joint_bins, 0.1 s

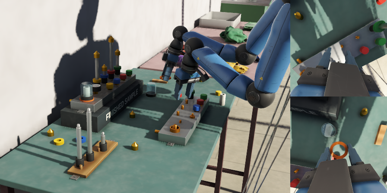R joints 5 22 85 7 -93 -26, 620 -240 91, 25 10 -96, 37 -93 0, 56. L joints -25 6 111 4 -104 -14, 462 24 107, 18 -16 -97, -65 -76 0, 47. Torso joints 725. Base. Camera 109 1485 655, 31 -88 -35, -94 -35 3

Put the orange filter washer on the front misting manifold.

120 124 136 129 124 124 130 139 129 127 127 127 128 86 128 128 128 128
